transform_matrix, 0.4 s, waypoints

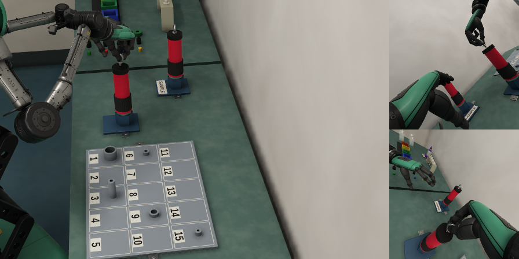R 456 -217 241, 14 7 -99, 97 19 15, 0, tips 15 42 125, 24 51 126, 6 53 125, -10 43 56, -22 42 51. L 571 -13 156, 26 -66 -70, -26 65 -71, 96, tips 15 12 123, 21 -106 124, 4 -106 125, -12 -107 122, -28 -104 102. Base. Camera -525 -1660 1184, 54 61 -58, 75 -67 0
right matrix: -0.196 0.971 0.140 0.456 0.980 0.188 0.069 -0.217 0.041 0.151 -0.988 0.241; gripper: 0.000; thumb: 0.015 0.042 0.125; index: 0.024 0.051 0.126; middle: 0.006 0.053 0.125; ring: -0.010 0.043 0.056; little: -0.022 0.042 0.051
left matrix: -0.928 -0.261 0.265 0.571 -0.372 0.651 -0.661 -0.013 0.000 -0.713 -0.702 0.156; gripper: 0.096; thumb: 0.015 0.012 0.123; index: 0.021 -0.106 0.124; middle: 0.004 -0.106 0.125; ring: -0.012 -0.107 0.122; little: -0.028 -0.104 0.102
base: 0.000 0.000 0.000

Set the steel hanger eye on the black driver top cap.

right matrix: -0.197 0.968 0.154 0.455 0.979 0.185 0.085 -0.217 0.054 0.167 -0.984 0.236; thumb: 0.017 0.051 0.122; index: 0.022 0.044 0.123; middle: 0.005 0.048 0.122; little: -0.021 0.041 0.051
left matrix: -0.928 -0.261 0.265 0.570 -0.372 0.651 -0.661 -0.013 0.000 -0.712 -0.702 0.156
